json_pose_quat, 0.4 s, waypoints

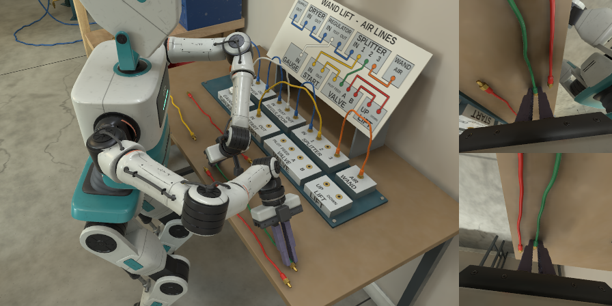R 500 -328 818, 28 -50 -82, 87 49 0, 12. L 281 54 817, -29 50 -82, -87 -49 1, 12. Base. Camera 344 -983 1783, -1 75 -67, 100 2 0
{"right": {"position": [0.500, -0.328, 0.818], "rotation": [0.261, 0.484, 0.821, -0.153], "gripper": 0.012}, "left": {"position": [0.281, 0.054, 0.817], "rotation": [0.149, -0.823, 0.480, 0.263], "gripper": 0.012}, "base": [0.000, 0.000, 0.000]}

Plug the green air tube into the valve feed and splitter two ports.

{"right": {"position": [0.531, -0.286, 0.875], "rotation": [0.153, 0.511, 0.846, 0.005], "gripper": 0.000}, "left": {"position": [0.293, 0.073, 0.874], "rotation": [0.159, -0.890, 0.423, 0.063], "gripper": 0.000}}
